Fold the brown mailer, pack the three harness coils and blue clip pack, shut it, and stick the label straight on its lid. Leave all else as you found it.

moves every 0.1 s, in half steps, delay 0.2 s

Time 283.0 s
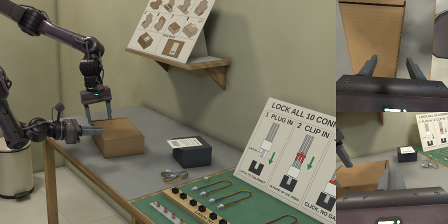C518 R442634606592512536536503407012e378577526 L435637641513599505408514464068e364549675

Re512526483 Le506524506
R497498501e512524485 Le507522505
Re510522489 L496498501e506520502
Re510518491 L496500501e504518499
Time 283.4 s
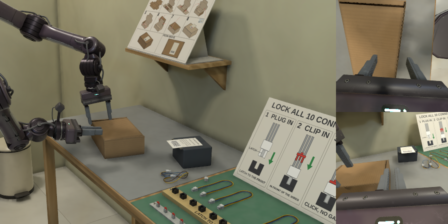C518 R442634606592512536536503407012e381582522 L435637641513599505408514464068e365555677

Re506514496 Le505512498
R497500501
hold
hold
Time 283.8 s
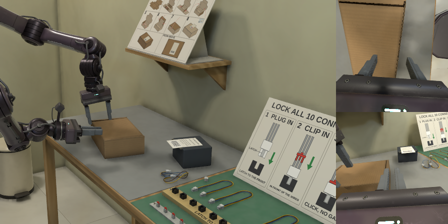C518 R442634606592512536536503407012e382585520 L435638641513599506408514464068e365557678

hold
R524500494480492491500 L508496514489484494482
R552500487462484482500 L517494530479468488462
R563498485456480480500 L520494537477462487500
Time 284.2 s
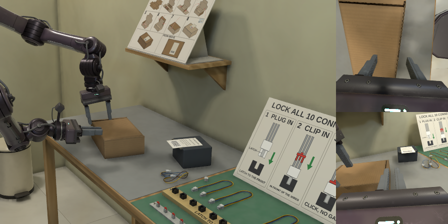C518 R444634605592512538539496408012e383584519 L436637642515599503410515459068e364558680

R561500486454478481503 L521494535475462487460
R559500483454480479500 L521490535475460487500
R557500483454480479506e542462485 L519490535474458489460
R559500483454480479500 L520492533473456492461
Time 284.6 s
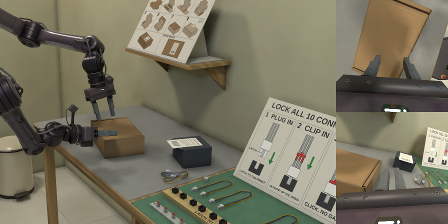C518 R458635602587512548548459423014e391576514 L441636650525596491428512432038e356561688

R561500484456480480504 L522492534470454493500
R559500485456478482500 L521492535469454497500
R559498485454478481503 L519492535468454499500
R559500485454480479500 L520492533466452500500
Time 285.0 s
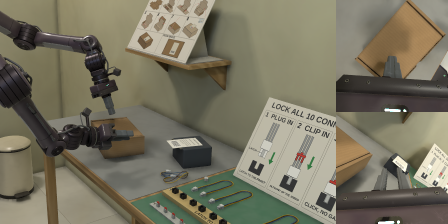C518 R472635598581517556550429450022e399568512 L447634658534592480456497410000e351565692

R558500487456480480504 L520492533464454504500
R558504487456480482500e532470518 L519492535461456507500
R558508493456482482500 L519492530463460508500
R552518508464484483500 L510496519477478504500
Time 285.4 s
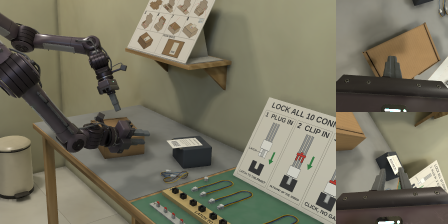C518 R486636595575526561542410486029e405561513 L452633665540586469491470405000e349566691

R541526517473486488500 L500498506493494502500
R520516514483492494500 L496498501
R502502505
hold
